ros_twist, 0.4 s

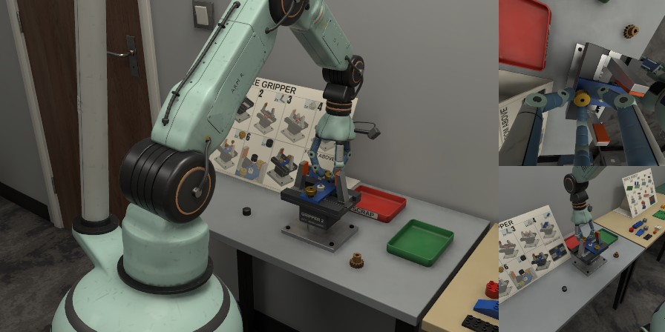R 465 151 925, -15 -5 -99, -98 -8 16, 24, tips 0 -20 146, 18 10 147, -18 10 146. Base. Camera -366 -781 1562, 48 75 -44, 83 -55 -3

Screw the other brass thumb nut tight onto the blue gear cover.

twist: {linear: {x: 0.000, y: -0.001, z: 0.000}, angular: {x: -0.27, y: -0.10, z: -1.72}}
gripper: {position: 0.007}
thumb: {thumb_x: 0.000, thumb_y: 0.020, thumb_z: -0.012}
index: {index_x: -0.028, index_y: -0.016, index_z: -0.019}
middle: {middle_x: 0.026, middle_y: -0.016, middle_z: -0.016}
cmd_vel: {linear: {x: 0.000, y: 0.000}, angular: {z: 0.000}}
